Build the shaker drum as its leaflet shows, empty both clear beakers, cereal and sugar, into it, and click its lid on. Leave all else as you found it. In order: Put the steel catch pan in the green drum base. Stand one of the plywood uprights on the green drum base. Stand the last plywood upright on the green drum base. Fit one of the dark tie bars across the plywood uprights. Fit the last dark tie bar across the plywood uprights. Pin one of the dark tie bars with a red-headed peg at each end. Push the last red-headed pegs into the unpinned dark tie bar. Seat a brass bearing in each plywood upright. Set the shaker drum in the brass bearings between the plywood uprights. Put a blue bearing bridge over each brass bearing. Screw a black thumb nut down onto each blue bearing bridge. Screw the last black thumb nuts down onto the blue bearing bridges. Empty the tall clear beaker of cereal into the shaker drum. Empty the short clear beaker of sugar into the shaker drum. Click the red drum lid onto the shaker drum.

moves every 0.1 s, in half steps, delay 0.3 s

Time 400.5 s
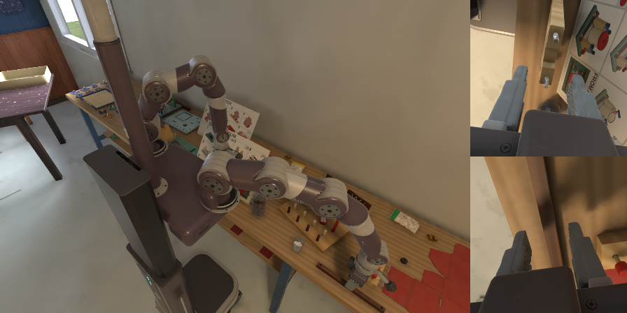C541 R611739343500600501565500576042e565631355 L487708455500600500565500576044e474582452

R497508500 L497530500
L497520500
L497508500
R497498500
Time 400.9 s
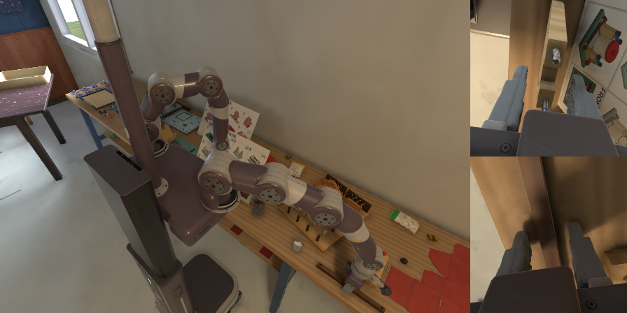C541 R611745343500600500565500576042e565638356 L487717455500600500566500575044e477589453

hold
R497498500500500500460 L497498500500500500460
R497496500500500500460 L497500500500500500460
R497496500500500500463 L497500500500500500460
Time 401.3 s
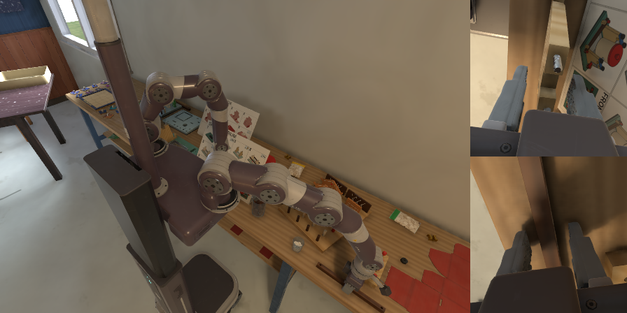C541 R611745343500600500565500576042e565638356 L487718455500600500566500575044e476592452

L497498500500500500485
hold
hold
hold
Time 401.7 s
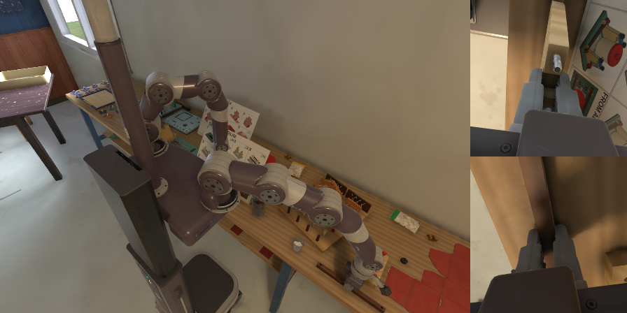C541 R611745343500600500565500576015e565638356 L487719455500600500566500575015e476592452

hold
R497476500 L497476500
R497452500 L501452502
R497426500 L517438504
R497408500 L532434507
R497404500e500456500 L532448507e497460497
R497414500501500502500 L525466505
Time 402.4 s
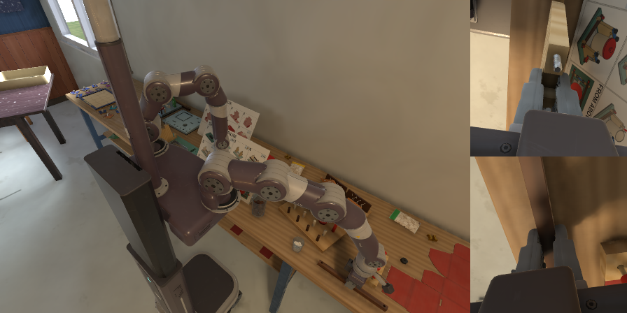C541 R612739343500600500565500576015e565633355 L487712455500600501566500575015e474588452

R497436500 L513484502
R496460498
R496478498
R497492500
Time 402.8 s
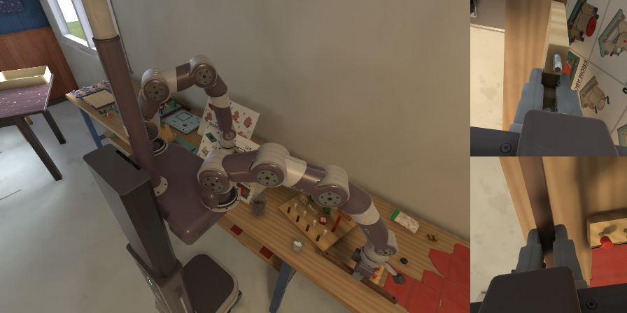C541 R611719343500600500565500576015e562615356 L494702457500600500566500575015e472579451

hold
hold
hold
B500505500
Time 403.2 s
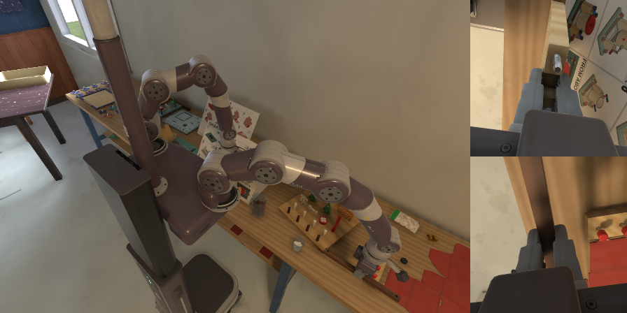C541 R612717343500600501565500576015e562613356 L494702456500600500566500575015e472579451

B499513500
B498522500
B498530500
B498538499
B497546499
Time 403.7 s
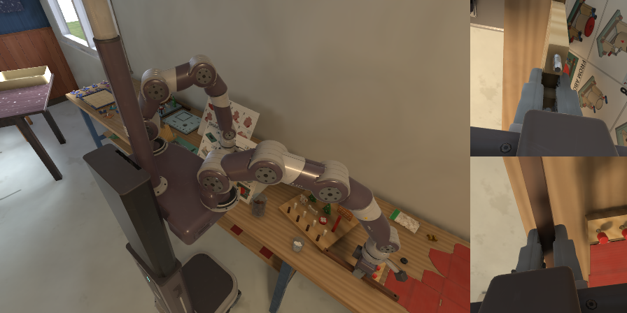C541 R609717344499600501565500576015e558612359 L492702458500600501566500575015e468579454

B496551500
B496556500
B496561499
B496566499
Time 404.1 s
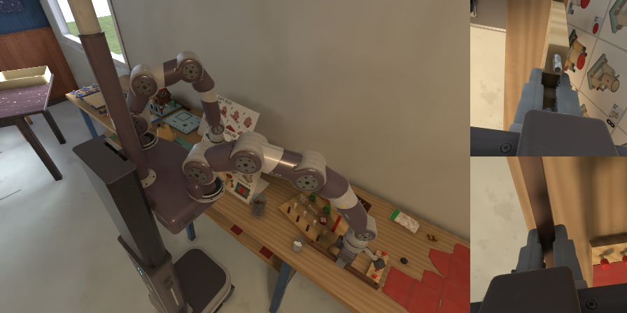C541 R594717356500600501565500576015e542612371 L477702469500600500566500575015e452579466

B496569499
B495569500
B495569500
B496567499
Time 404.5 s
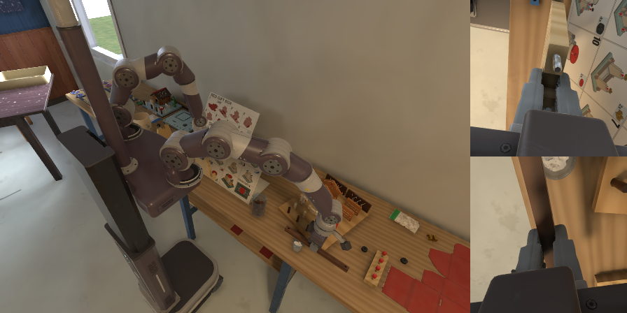C541 R572717371500600501565500576015e520612387 L455702486500600501566500575015e430579483

B496566499
B496562499
B496556500
B496552500
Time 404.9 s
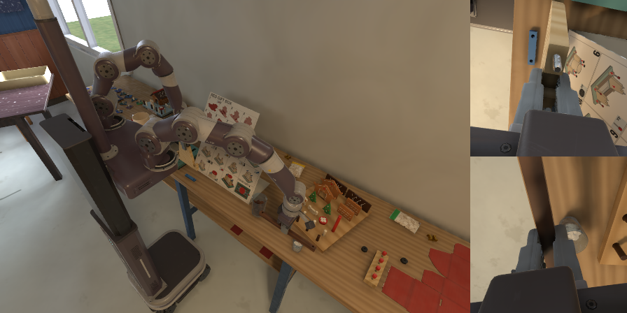C541 R548717389500600501565500576015e495613405 L431702504500600500566500575015e406579501

B497544499
B498537499
B498530500
B498521500
